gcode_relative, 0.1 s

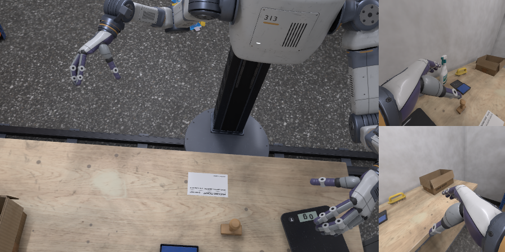R 269 -518 1075, 75 23 -62, 45 -87 22, 96, tips 15 -12 123, 21 106 124, 4 106 125, -13 107 122, -28 104 102. L 618 65 1148, 5 -75 -66, -88 28 -38, 95, tips 40 -2 125, 22 -111 122, 4 -112 125, -13 -109 121, -28 -105 102. Camera 903 -282 1922, -51 4 -86, -6 100 8

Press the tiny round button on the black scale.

T2 G91 G1 X0.0 Y0.0 Z0.0 A0.0 B0.0 C0.0 S47.5
T2 M100 (thumb) -6.1 -26.9 -17.1
T2 M100 (index) 1.0 -5.6 -6.0
T2 M100 (middle) 0.0 -11.8 -8.6
T2 M100 (ring) -1.6 -11.2 -8.3
T2 M100 (little) -3.8 -6.3 -5.7
